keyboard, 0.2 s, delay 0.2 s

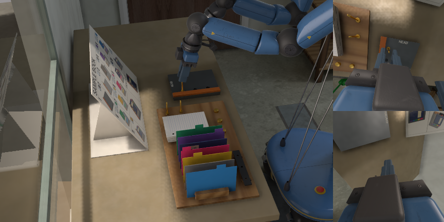R 46 999 1598, -63 77 -15, -76 -64 -11, 0. L 10 1022 1416, -26 97 -3, -14 -1 99, 20. Base. Camera 1109, -3 64 77, 100 5 0

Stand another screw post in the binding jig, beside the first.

L> a2 r2 s38
